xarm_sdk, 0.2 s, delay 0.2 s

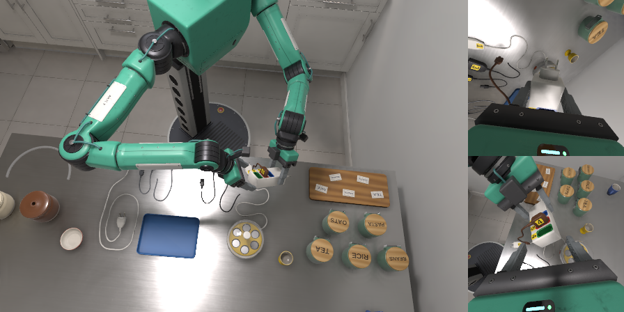R 564 -320 289, 45 41 -79, 82 -54 19, 84. L 624 -233 232, 27 -55 -79, 84 -27 48, 58. Camera 753 -627 1231, -26 32 -91, 74 68 2
right.set_servo_cartesian([564.4, -319.5, 289.4, 166.6, -35.6, 64.6])
right.set_gripper_position(646)
left.set_servo_cartesian([624.4, -232.8, 232.4, 149.0, 22.5, 58.9])
left.set_gripper_position(445)

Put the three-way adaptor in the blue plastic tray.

right.set_servo_cartesian([566.9, -316.5, 284.8, 150.4, -23.8, 82.9])
left.set_servo_cartesian([623.3, -231.6, 233.5, 149.6, 20.7, 60.3])
left.set_gripper_position(368)
